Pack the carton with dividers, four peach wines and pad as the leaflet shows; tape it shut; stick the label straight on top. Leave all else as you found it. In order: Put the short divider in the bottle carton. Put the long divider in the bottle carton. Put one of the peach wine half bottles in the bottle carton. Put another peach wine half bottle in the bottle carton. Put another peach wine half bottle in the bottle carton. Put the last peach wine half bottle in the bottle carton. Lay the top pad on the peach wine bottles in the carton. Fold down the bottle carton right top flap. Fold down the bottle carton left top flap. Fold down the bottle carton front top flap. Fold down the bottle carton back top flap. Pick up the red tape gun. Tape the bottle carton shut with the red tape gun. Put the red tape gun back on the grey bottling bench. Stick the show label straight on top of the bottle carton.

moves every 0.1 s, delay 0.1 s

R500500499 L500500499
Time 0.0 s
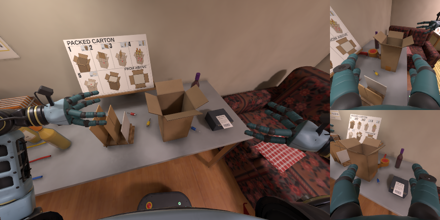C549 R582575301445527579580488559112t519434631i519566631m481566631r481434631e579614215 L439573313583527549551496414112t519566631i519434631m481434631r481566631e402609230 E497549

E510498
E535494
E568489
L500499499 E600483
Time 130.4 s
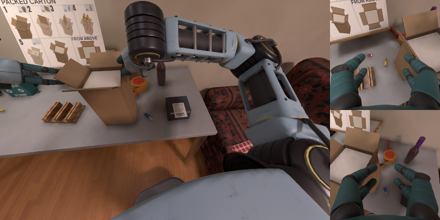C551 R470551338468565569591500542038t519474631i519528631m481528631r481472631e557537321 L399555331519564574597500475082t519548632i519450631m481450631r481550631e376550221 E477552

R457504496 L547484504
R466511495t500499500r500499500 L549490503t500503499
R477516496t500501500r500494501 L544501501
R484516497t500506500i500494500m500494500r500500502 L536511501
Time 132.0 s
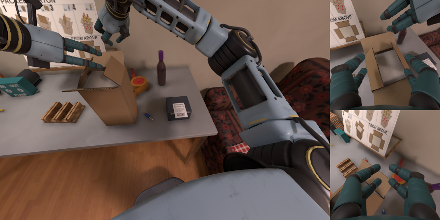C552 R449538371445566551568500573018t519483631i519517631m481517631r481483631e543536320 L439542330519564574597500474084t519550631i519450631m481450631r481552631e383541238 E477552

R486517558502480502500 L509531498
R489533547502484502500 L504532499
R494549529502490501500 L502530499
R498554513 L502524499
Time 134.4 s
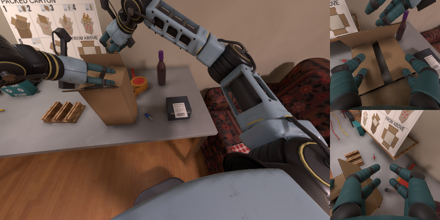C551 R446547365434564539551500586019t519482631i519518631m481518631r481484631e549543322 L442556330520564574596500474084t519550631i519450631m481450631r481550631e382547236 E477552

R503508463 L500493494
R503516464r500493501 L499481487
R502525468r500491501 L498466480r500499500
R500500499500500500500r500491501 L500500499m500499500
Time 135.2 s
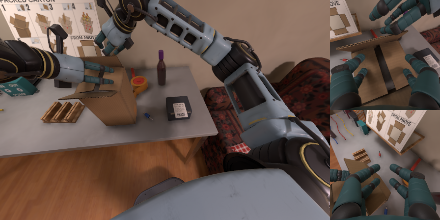C552 R448545355433565536551506586019t519482631i519518631m481518631r481481631e552542320 L442554328520565574596500474084t519550631i519450631m481450631r481551631e382546234 E477552

Rr500498500
R500499497
R499500501r500498501
Rr500497501
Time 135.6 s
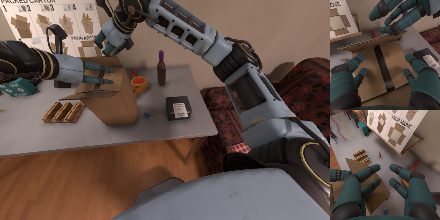C552 R447545355433564537551504586019t519482631i519518631m481518631r481483631e552542321 L442554328520564574596500474084t519550631i519450631m481450631r481551631e381546235 E477552

R500499500
R500499499
R500499500
R500500500r500494501
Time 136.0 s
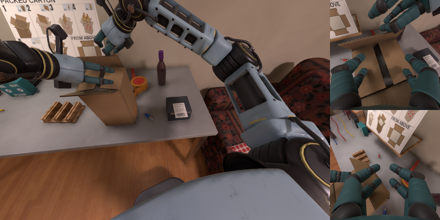C552 R447544356433564537551504586019t519482631i519518631m481518631r481484631e551542321 L442554328520564574596500474084t519550631i519450631m481450631r481551631e381546235 E477552

R500499500
R500499500
Rr500492502
hold
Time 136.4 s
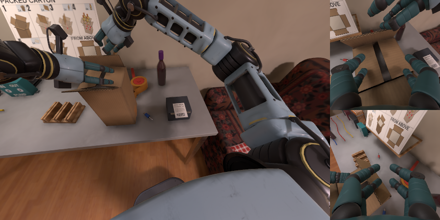C552 R447544357433564537551504586019t519482631i519518631m481518631r481484630e551542321 L442554328520564574596500474084t519550631i519450631m481450631r481551631e381546235 E477552

Rr500492502
Rr500492502
Rr500491502
hold
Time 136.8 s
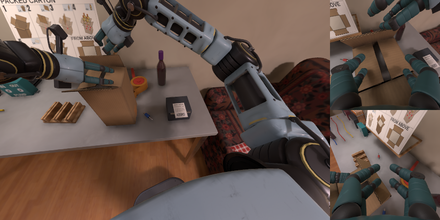C552 R447544357433564537551504586019t519482631i519518631m481518631r481483631e551542321 L442554328520564574596500474084t519550631i519450631m481450631r481551631e381546235 E477552

L500500501500497500500
L500500503500493500500
Rr500491502 L500501506500487500500
L500501507501484500500
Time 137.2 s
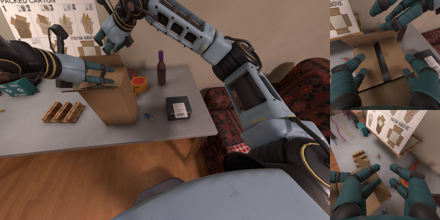C552 R447544357433564537551503586019t519482631i519518631m481518631r481483631e551542321 L442554329515564575598500480084t519550631i519450631m481450631r481551631e382545237 E477552

L500505506501486501500
L500508503500491501500
L500509501500495500500
hold
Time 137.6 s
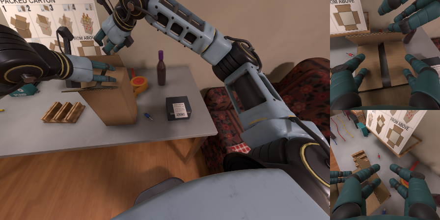C552 R447544357433564537551504586019t519482631i519518631m481518631r481482631e551542321 L441556331505564576600500494084t519550631i519450631m481450631r481551631e384545241 E477552

hold
hold
R498503505501500499500t500497500i500503500m500503500r500489500
R497505512t500490500i500510500m500511500r500480499 L500503499r500499501
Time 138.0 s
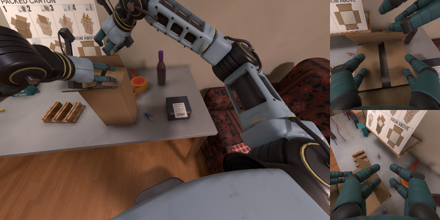C551 R447544358433564538551503586020t519482631i519518631m481518631r481481631e551542322 L441556331504564577600500494084t519550631i519450631m481450631r481551631e384545241 E477552

R496508521502499499500i500510500r500479499
R495509526503499499500t500493500r500482499
R495510526m500503500
R496507522503500499500r500495500
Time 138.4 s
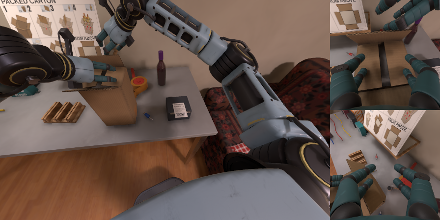C551 R446546366434564538550501586039t519472631i519528631m481528631r481461630e548543322 L441556331504564577600500494084t519550631i519450631m481450631r481551631e384545241 E477552

R498504513r500500501
Rr500504501 Lr500498500
Rr500507501 Lm500500499
Rr500508500
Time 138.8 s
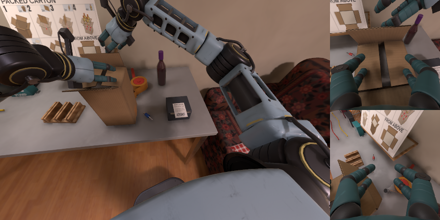C551 R445547369434564539550499586040t519472631i519528631m481528631r481463631e547543321 L441556331504564577600500495084t519550631i519450631m481450631r481551631e384545241 E477552

Rr500508500
Rr500507500 Lm500501500
Rr500506500
R500500500r500505500 Lm500501501
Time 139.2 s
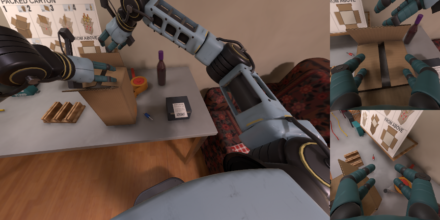C551 R445547369434564539550499586040t519472631i519528631m481528631r481471631e547543321 L441556331504564577600500494084t519550631i519450631m481449630r481551631e384545241 E477552

R499501500
hold
Lr500498501
R500500500 Lm500502501
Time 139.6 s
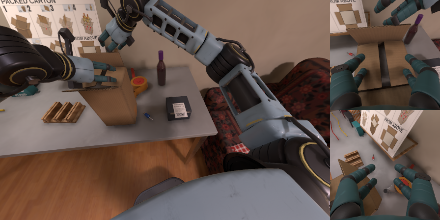C551 R445547369434564539550499586040t519472631i519528631m481528631r481474631e546543322 L441556331504564577600500495084t519550631i519450631m481449631r481550631e384545241 E477552

hold
Rr500500499
Rr500499499 L500505500r500497500
L500507500
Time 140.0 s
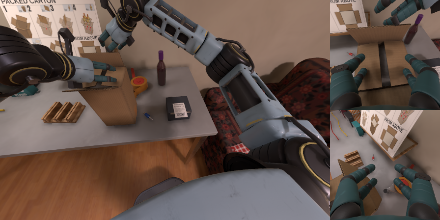C551 R445547370434564539550499586040t519472631i519528631m481528631r481474631e546543322 L441556331504564577600500495084t519550631i519450631m481450631r481551631e384545241 E477552

L500508500
Rr500498500
hold
hold
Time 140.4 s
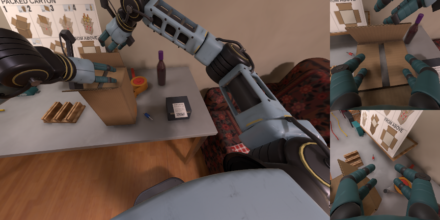C551 R445547370434564539550499586040t519472631i519528631m481528631r481473630e546543322 L441557332504564577600500495084t519550631i519450631m481450631r481550631e384545241 E477552

Rr500498501 Lm500502500
hold
R500500496
R501501490
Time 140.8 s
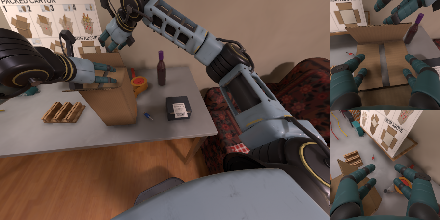C551 R445547369434564539550499586040t519472631i519528631m481528631r481471631e546543322 L441557332504564577600500495084t519550631i519450631m481450631r481550631e384545241 E477552

R502502481
R503503473
R503505468 L500500497
R503509466 L500493492
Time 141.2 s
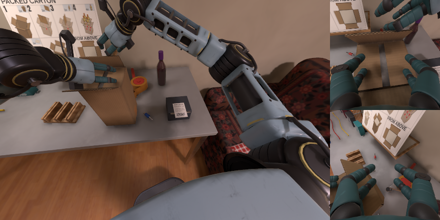C551 R446548361434564540551499586040t519472631i519528631m481528631r481472631e550544322 L441557331504564577600500495084t519550631i519450631m481450631r481550631e384545241 E477552

R503513468 L500481484
R502516471r500499500 L500467475
R502516476 L499457467500503500500m500499500r500501500
R502516482 L499457463500507500500
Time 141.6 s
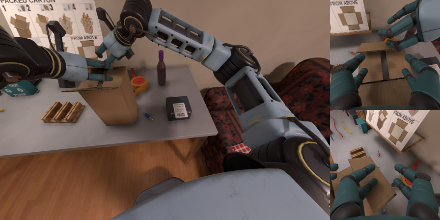C552 R447553352434563540551499586040t519472631i519528631m481528631r481477630e554546322 L441548324505564577600500494084t519550631i519450631m481451631r481548631e383541238 E477552

R501513488r500493501 L499467463501513500500
R500508494 L498481466501519499500
Rr500492501 L497492470501523499500r500501500e486509463
Rr500492501 L497498472501525499500
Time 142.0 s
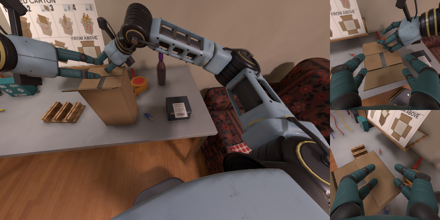C551 R447556349434564539551499586040t519472631i519528631m481528631r481475630e555547322 L441540313519563575597500475084t519550631i519450631m481450631r481549631e379541228 E477552

L497500473502525499500
Rr500491501 L497501473502525499500
R500502499r500490501 L497500474502525498500
L497500474502525498500
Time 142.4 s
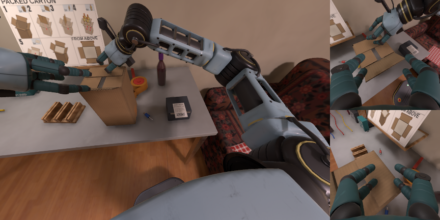C551 R447556349434564539550499586040t519472631i519528631m481528631r481474630e555547322 L440540304541561568586500448084t519550631i519450631m481450631r481550631e376546216 E477552

Rr500490502 L497500474501525498500
L498501474501525499500
Rr500491502 L498503475501525499500
L498508475502525499500
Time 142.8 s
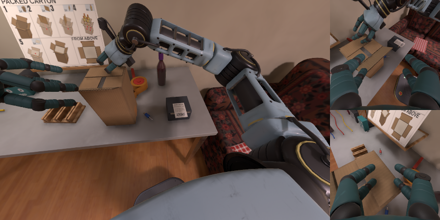C551 R447556349434564539550499586040t519472631i519528631m481528631r481472631e555547322 L439541295560559554567500426084t519550631i519450631m481450631r481550631e375549208 E477552

L498521478502522498500
L499538484501516499500
L499546494500509499500
L499542504
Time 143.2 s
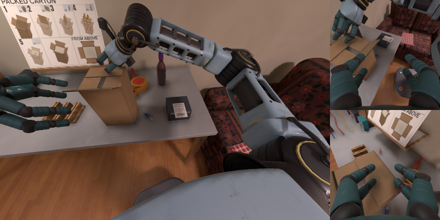C551 R447556349434564539550499586040t519472631i519528631m481528631r481472631e555547322 L439551289570557542551500414084t519550631i519450631m481450631r481550631e375552201 E477552

L498524516
L498503527e499506531
L497488535e500504544
L497480540e502501549
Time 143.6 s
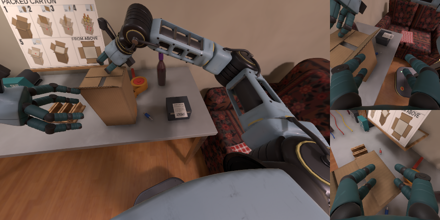C551 R447556349434564539550499586040t519472631i519528631m481528631r481471631e555547322 L438556297571557540549500413082t519550631i519452631m481450631r481550631e375555208 E477552

R502499502 L498481541
R506493504 L498486543
R512482508 L498494542i500496499
R519469511r500496501 L498505539
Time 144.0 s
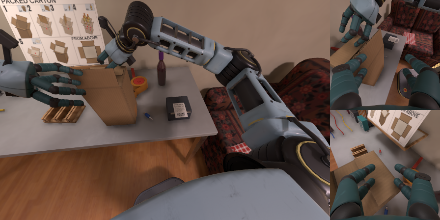C551 R449554350434564539550499586040t519472631i519528631m481528631r481466632e556546322 L437550311571558540549499413083t519550631i519451631m481454631r481550631e377554225 E477552

R525461514r500499500 L499513532i500498500
R527459516r500502500 L500518524m500490499
R525463515r500505499 L500517516m500487499
R519471512r500506499 Li500501500m500485499
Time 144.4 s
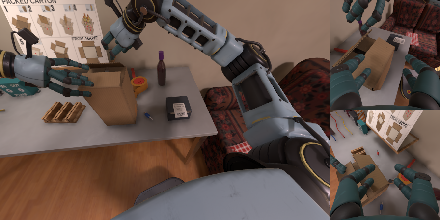C551 R457540355434564539550499586040t519472631i519528631m481528631r481466632e559541321 L436555320571558540549500413085t519550631i519449631m481456631r481550631e379556231 E477552

R512481507r500505499 Lm500487499
L500502499m500490499
hold
Rr500501500 L500501499500500500500m500496499
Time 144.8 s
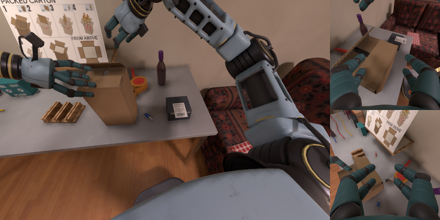C551 R460536357434564539550499586040t519472631i519528631m481528631r481471631e560540321 L436556321571558541550500413084t519550631i519450631m481445631r481550631e380556231 E477552

Lm500499499
hold
R501501500498502501500 L500496499m500501500
R502502501496505502500 L500488499m500502501
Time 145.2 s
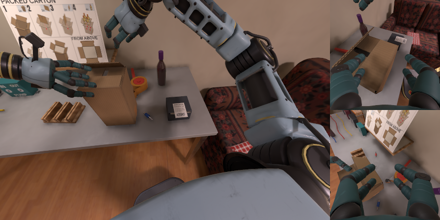C552 R460536357434564539551500586040t519472631i519528631m481528631r481471631e560540321 L436556321571558541550500413084t519550631i519450631m481445630r481550631e380556231 E477552

R504504502492511504500 L501475499m500503501
R505507504488516507500 L501462498m500503501
R506509506483522509500 L508453502500498500500m500503500
R508511508480526511500 L518450508500495500500m500502500
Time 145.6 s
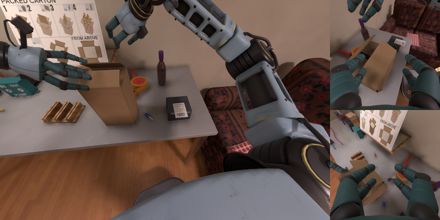C551 R461538359436565542564514576040t519472631i519528631m481528631r481472631e561541321 L436545321571558541550500413084t519550631i519450631m481448631r481550631e381552235 E477552

R508511508479528512500 L532458516500490500500
R509512508479529512500 L546472523500486500500e515476525
R508512508479529512500 L552484526501484500500
R508512508479530513500 L552491526501483500500
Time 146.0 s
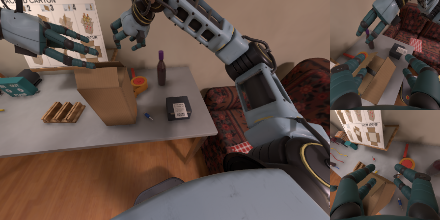C552 R464542362442567546580541543040t519472631i519528631m481528631r481472631e561542321 L449534329564558550561500421084t519550631i519450631m481450631r481550631e386543244 E477552

R507511508479530513500 L544494522501486499500
R507511508479530513500 L534496516501489499500
R507511508480530513500 L521498509502493500500
R507512508481530513500 L510499504
